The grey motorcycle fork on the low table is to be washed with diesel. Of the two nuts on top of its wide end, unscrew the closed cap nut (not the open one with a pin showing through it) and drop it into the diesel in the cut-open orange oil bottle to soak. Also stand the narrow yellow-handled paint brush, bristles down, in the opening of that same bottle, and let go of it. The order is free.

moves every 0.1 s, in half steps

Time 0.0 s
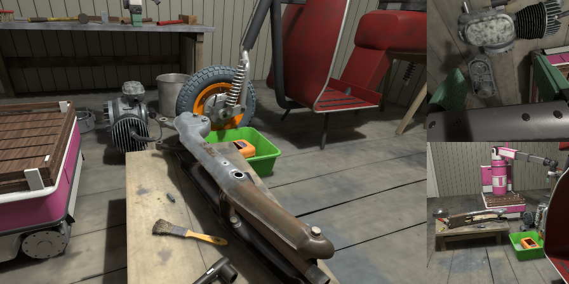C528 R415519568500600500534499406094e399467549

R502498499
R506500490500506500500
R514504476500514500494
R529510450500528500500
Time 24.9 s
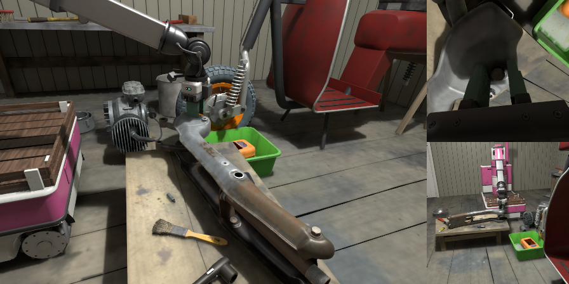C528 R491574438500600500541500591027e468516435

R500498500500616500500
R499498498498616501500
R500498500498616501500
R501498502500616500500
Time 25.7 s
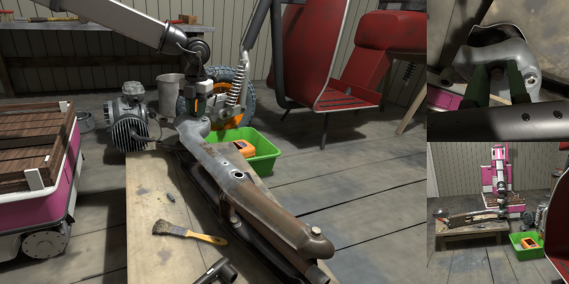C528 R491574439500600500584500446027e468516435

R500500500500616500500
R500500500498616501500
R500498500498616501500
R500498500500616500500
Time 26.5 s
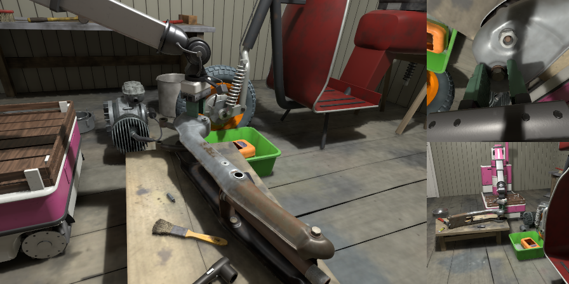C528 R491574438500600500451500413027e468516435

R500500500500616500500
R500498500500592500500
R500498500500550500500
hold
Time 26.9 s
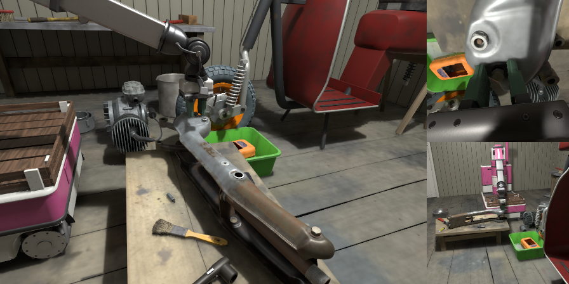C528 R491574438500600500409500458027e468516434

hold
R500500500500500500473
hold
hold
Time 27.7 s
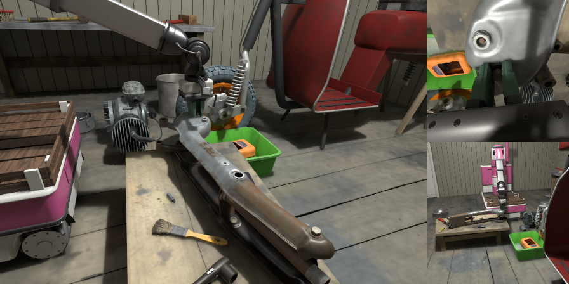C528 R491574438500600500415500448015e468516435

R500492500500416500500
R500492500500394500500
R500492500500386500500
R500492500500386500500
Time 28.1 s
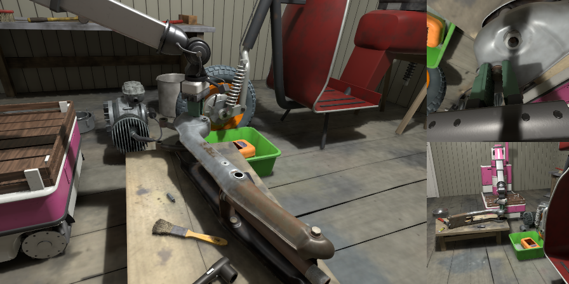C528 R491574439500600500470500404015e468516435

R500492500500384500500
R500492500502384499500
R500492500502384499500
R500492500501386497500
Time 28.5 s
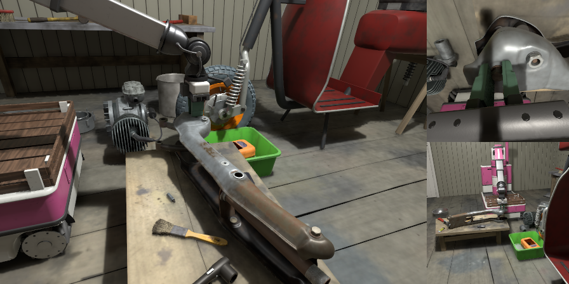C528 R491574439499600500548501412015e468516435

R500492500499384498500
R500492500500384500500
R500492500500384500500
R500492500502386499500
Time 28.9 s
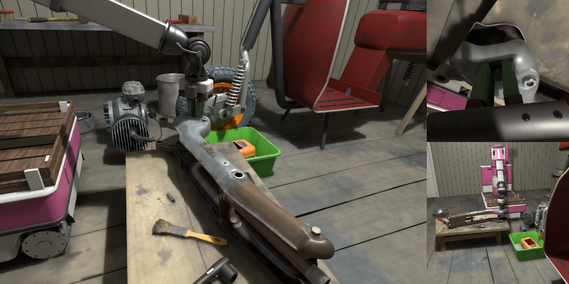C528 R491574439500600500597500474015e468516435

R500492500502384499500
R502492499500384500500
R502492499499384498500
R502492499501410497500
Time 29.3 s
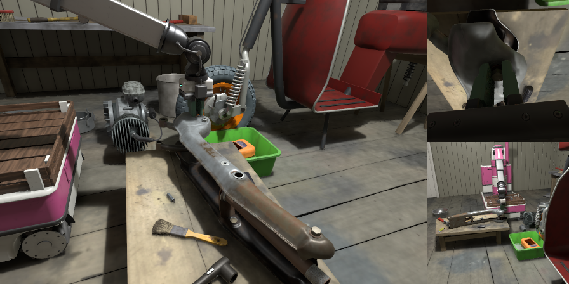C528 R491573439500600500586500551015e468516435

R500496500502452499500
hold
hold
hold
R500482500
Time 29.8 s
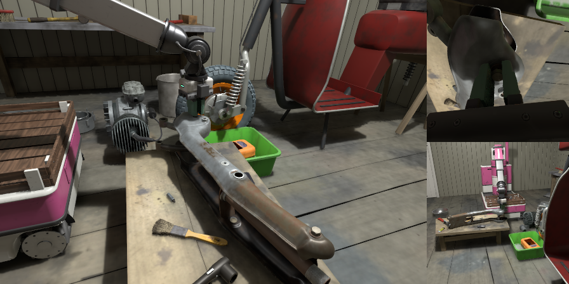C528 R491573439500600500579500561015e468516435

R505462501
R532450518502500496500
R565452539506502494500
R595470558509504492500
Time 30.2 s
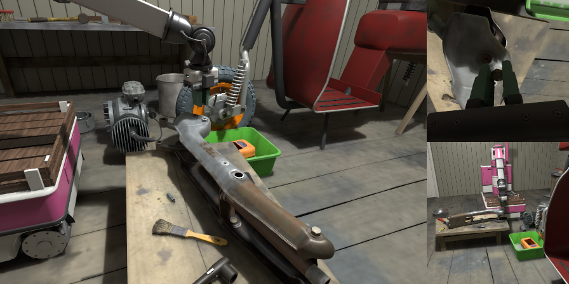C528 R497565442502600502580497560015e473508437

R603498572513504490500
R582540584513504487500
R550574589513504487500
R519600587513504487500
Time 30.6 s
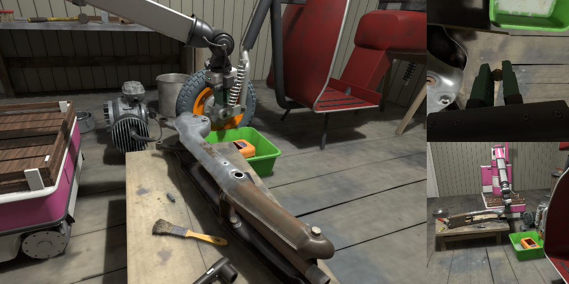C528 R513571458509599510581486557015e486515448

R501610581514504489500
R491612580514504489500
R490614578513504490500
R493612578512504488500
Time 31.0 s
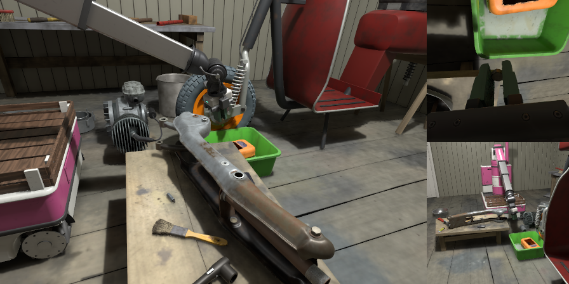C528 R513594474517597519581475553015e483537459

R498610580510504489500
R511604582509504492500
R526598584506504494500
R543588581505506497500
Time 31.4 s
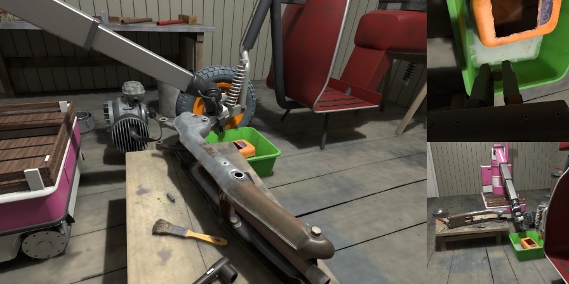C528 R514613489523594524580467550015e483558472

R548582578502506499500
R548580565
R541578550500502500500
R532576535
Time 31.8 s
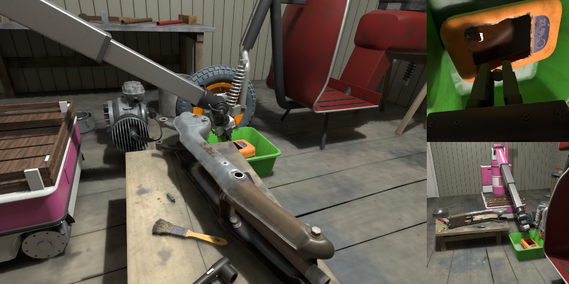C528 R525633505525594524582466547015e492575485

R524572525
R517560518
R513544513
R506522506
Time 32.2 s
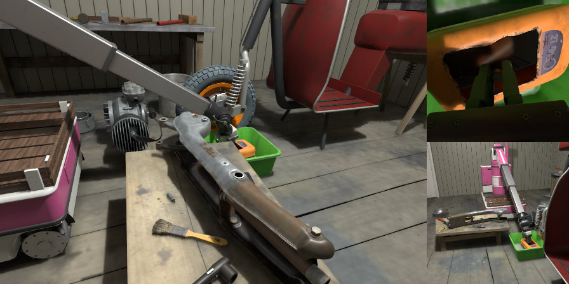C528 R529646509525594525582466546015e496587489

hold
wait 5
R502498499
hold
hold
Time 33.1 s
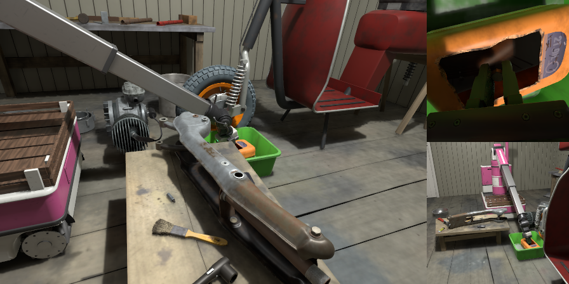C528 R529647509525594525582466546015e497588489

hold
R500498500500500500515
hold
hold
hold
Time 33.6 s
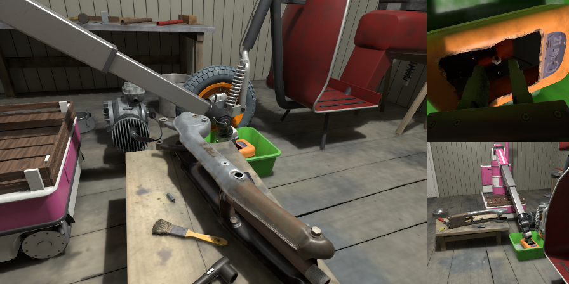C528 R529647509525594525582466546030e497588489

hold
hold
hold
hold
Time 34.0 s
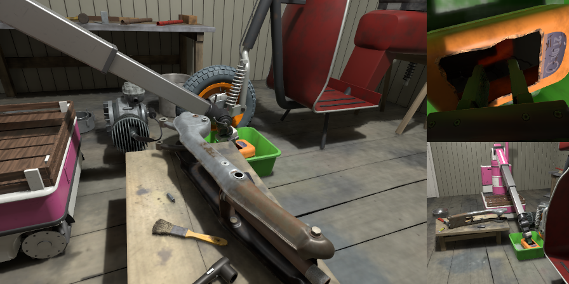C528 R529647509525594525582466546030e497588489

R495482496
R489462490
R483432480500502500500
R482410469
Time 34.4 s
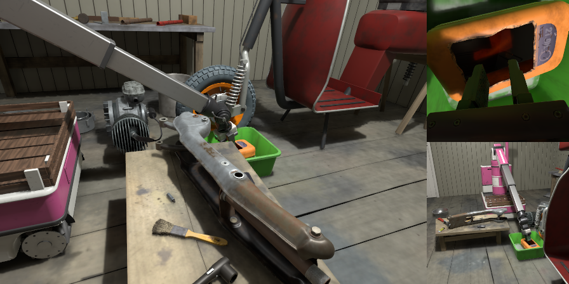C528 R527637506525594524582466546030e495582488

R490396452498508501500
R501396434496514505503
R517402418495520508500
R528408407493524509504
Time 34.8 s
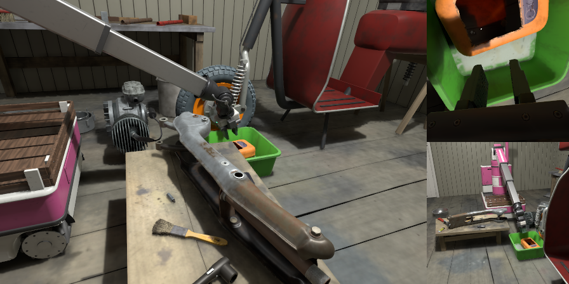C528 R528617492524595519588470538034e494562478

R537414397493528509500
R539414396492530510500
R538414394493530511500
R537412397494530510503
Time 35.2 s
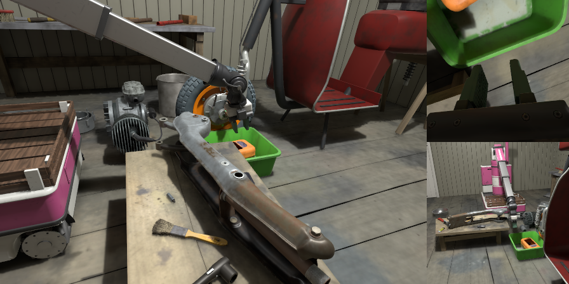C528 R535600471520597510595478520037e502545463

R537412397494528510500
R534414396495528512500
R524416395495530512500
R511418389497532511500
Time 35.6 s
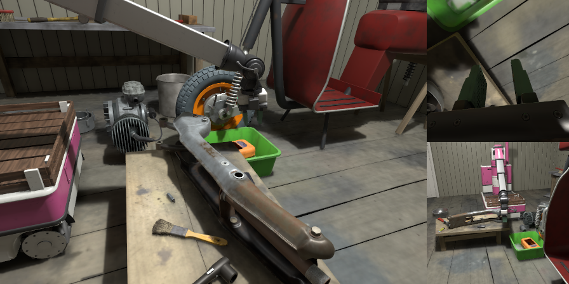C528 R541583450514599504599486500037e510528446

R488422389497534511500
R466430388499534510503
R438442395498532508500
R418454400500530507500
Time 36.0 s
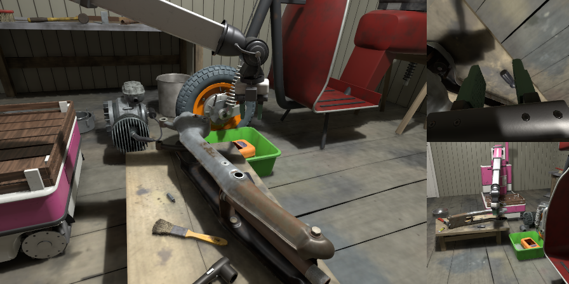C528 R532570427508600500597492477040e507515427

R401466407500528507500
R393476417500526504500
R388480420500524504500
R385482424500524504500
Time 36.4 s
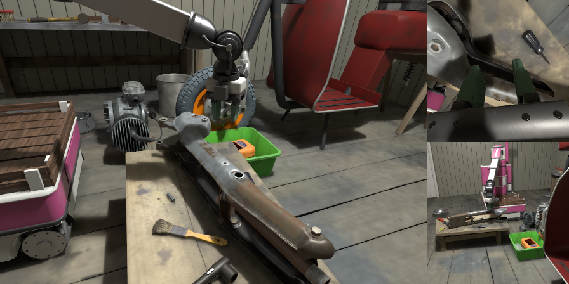C528 R510565410505600500592496460040e487509411

R388482420500526504500
R391484418500528504500
R401494407500540504500
R417506398500554504503
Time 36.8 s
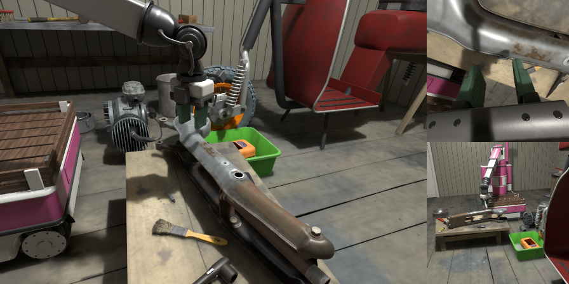C528 R491563395502600500582498443040e467506396

R444520385500570504500
R470532378499582503505
R495544378501592502500
R511552380501596502500
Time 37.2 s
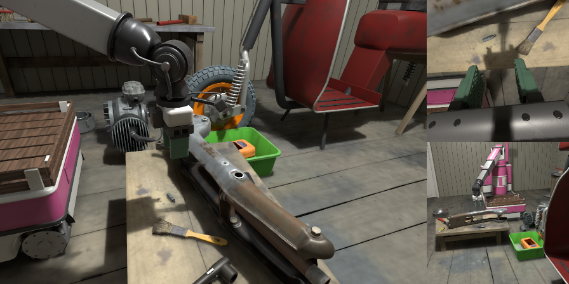C528 R484570368500600500532500405045e460511375

R521560386501594502500
R522566396498586501503
R517578423498564501500
R511586452498542501500
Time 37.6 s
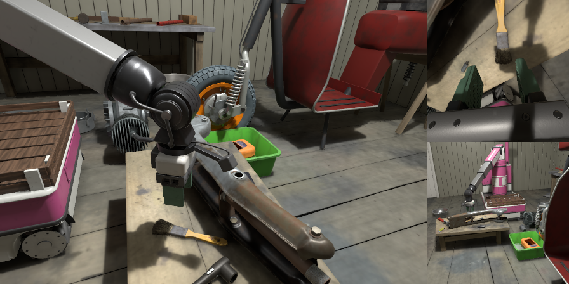C528 R487585349500600500480500402048e465524356

R504574479500520500500
R500554493
R500526500
hold
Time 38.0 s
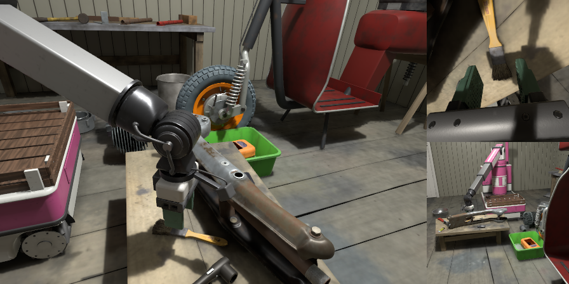C528 R488595348500600500474500403048e466536353

R500498500
hold
hold
R501512502500502500497
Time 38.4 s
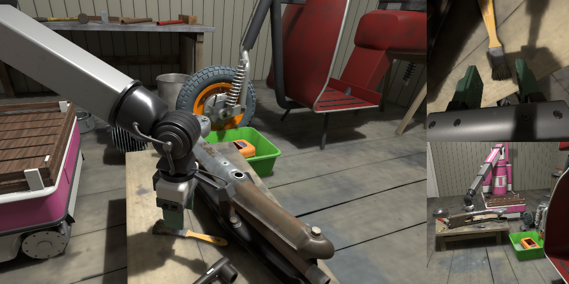C528 R488595348500600500474500403048e466536353

R501528502500500500496
R501548502
R500556500
R500550500
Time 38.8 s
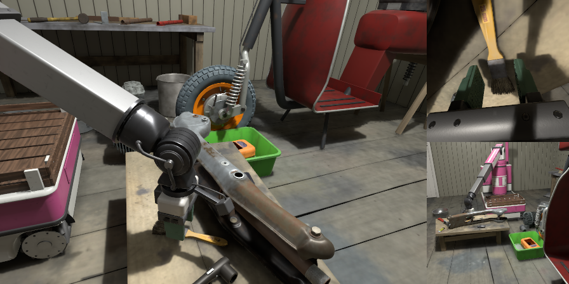C528 R488605348500600500474500403044e466544353

R500534500
R500518500
hold
hold
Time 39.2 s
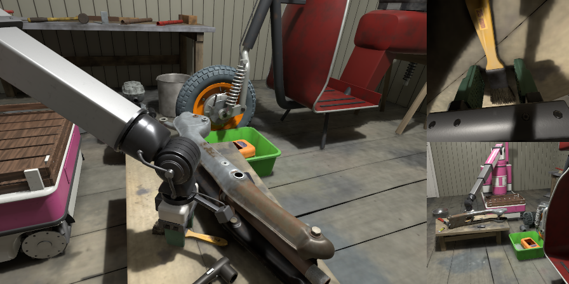C528 R488609348500600500474500403044e467548353

R500498500500500500460
R500498500500500500460
R500498500500500500460
R500498500500500500476
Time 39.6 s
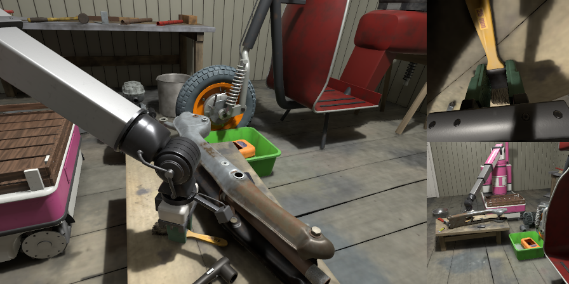C528 R488609348500600500474500403024e466548353

hold
hold
hold
hold
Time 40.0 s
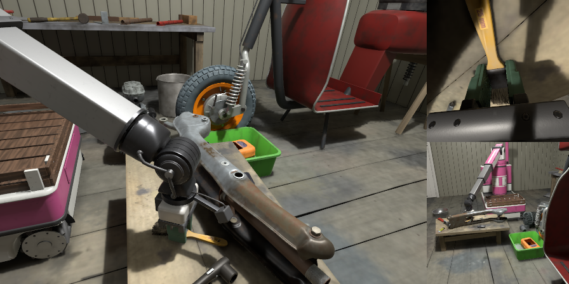C528 R488609348500600500474500403024e467548353

hold
hold
R497488499500504500500
R491476496500510500500
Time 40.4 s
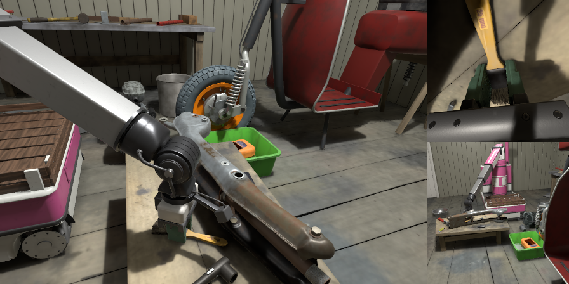C528 R488608348500600500473500404024e466548353

R477472493500532500500
R466478490500552500500
R462494487500562500500
R465510488498560501500
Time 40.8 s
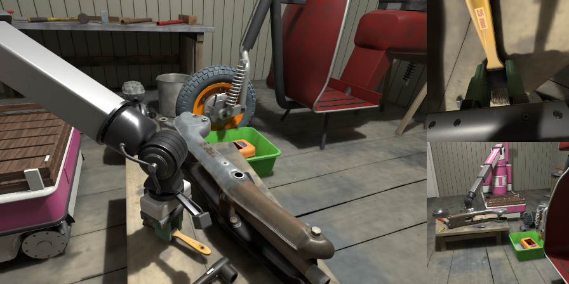C528 R481605345500600500441500419024e460544351

R476522491498542501500
R488522495500524500520
R496514498
hold
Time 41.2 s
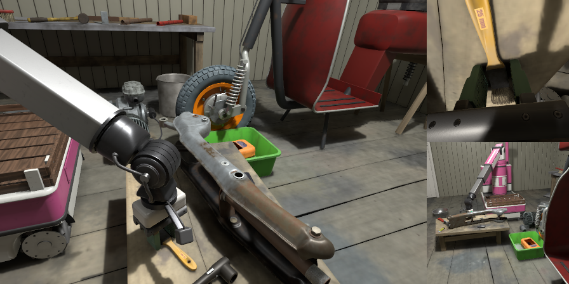C528 R479609344500600500429500429044e457548350

hold
hold
hold
R506486494501500502500
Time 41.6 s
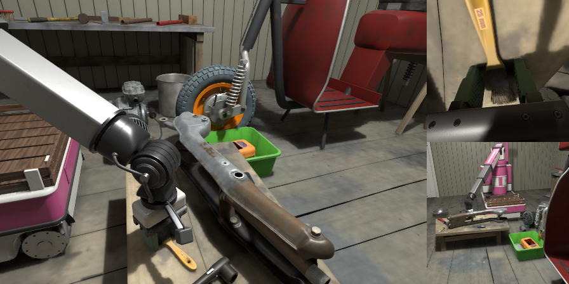C528 R479609344500600500429500429044e457548350

R513474487507500508497
R525468476523500524500
R533468469541498541493
R539472463553498555500
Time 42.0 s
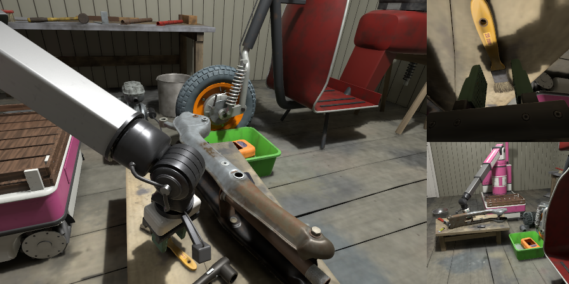C528 R483603339481596519430500429037e469545340

R537474464557498557500
R530480473546498547500
R518484483531498533500
R508490493515500517500
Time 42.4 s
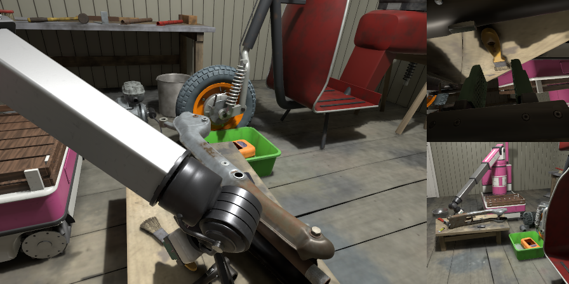C528 R489599334454577544431500428037e489550322

R502496496506500506500
hold
hold
hold
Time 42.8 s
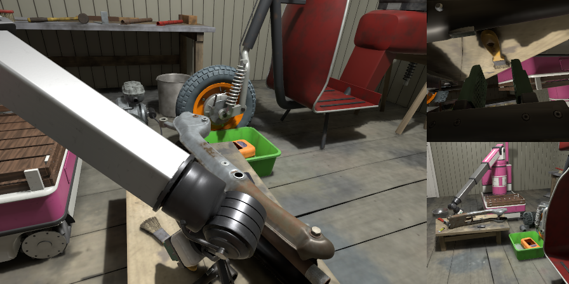C528 R489599334454576545430500428037e490551320

hold
hold
R499498503
hold
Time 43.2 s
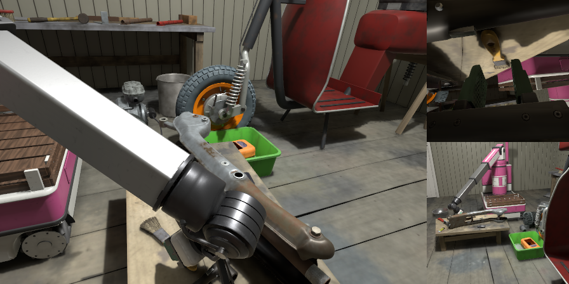C528 R489599334454577545430500428037e490551320

R499498503
hold
hold
R496510505
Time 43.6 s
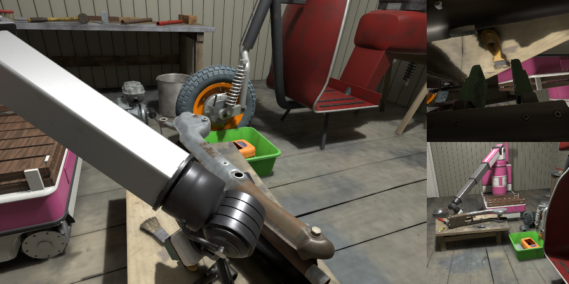C528 R489599334454577545430500428037e490551320

R490524511
R488532514
R489530513
R495518508
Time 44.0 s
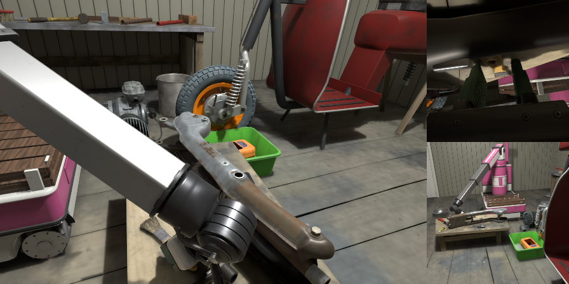C528 R487606337454576545430500428037e488557322

hold
R500502500500500500463
hold
hold
